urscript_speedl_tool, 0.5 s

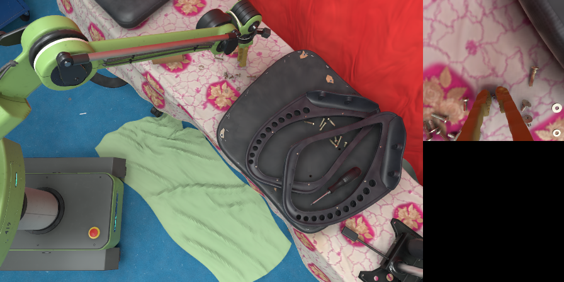R 83 1079 617, 2 100 0, 30 -1 -96, 8. Camera 1103, -3 96 27, 100 3 0

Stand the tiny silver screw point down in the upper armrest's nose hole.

speedl(in_tool([0.001, -0.002, 0.009, 0.01, 0.00, -0.01]), a=5)
rq_move(231)
